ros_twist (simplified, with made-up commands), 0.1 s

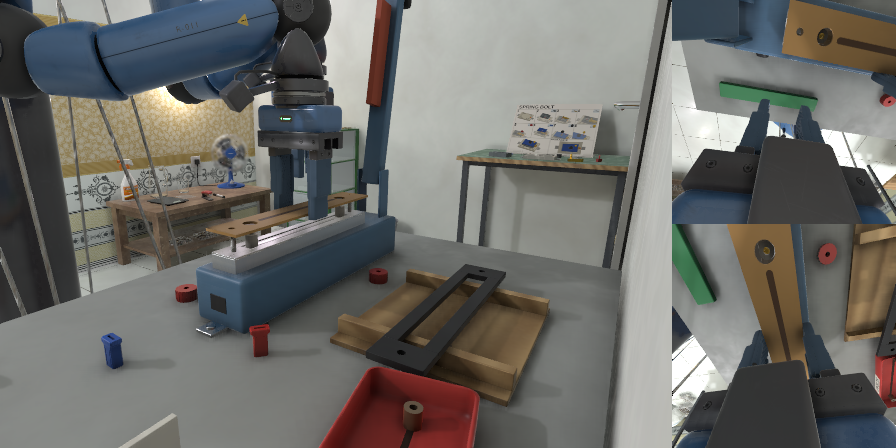R 445 -103 108, 0 0 -100, 93 -38 0, 45. L 410 36 138, 0 0 -100, -38 -93 0, 36. Base. Camera 601 -612 224, -20 95 -25, 98 21 1

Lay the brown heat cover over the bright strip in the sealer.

right_twist: {linear: {x: 0.000, y: 0.000, z: -0.017}, angular: {x: 0.00, y: 0.00, z: 0.00}}
right_gripper: {position: 0.037}
left_twist: {linear: {x: 0.000, y: 0.000, z: 0.000}, angular: {x: 0.00, y: 0.00, z: 0.00}}
left_gripper: {position: 0.036}
cmd_vel: {linear: {x: 0.000, y: 0.000}, angular: {z: 0.00}}
